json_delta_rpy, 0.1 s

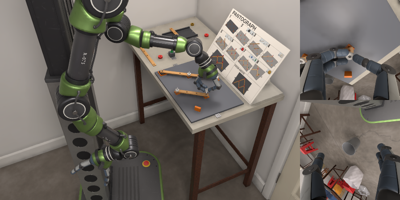R -81 -238 718, -52 -11 -85, 85 -6 -52, 126, tips 0 -75 146, 12 74 147, -12 74 147. L 465 103 849, 3 -2 -100, 82 -57 4, 8, tips 0 14 129, 12 -11 130, -12 -12 130. Base. Camera 170 -1014 1869, 2 73 -69, 100 -6 -4

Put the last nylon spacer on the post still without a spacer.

{"left": {"position": {"x": -0.1, "y": -0.4, "z": -3.8}, "grip": 0.06}}
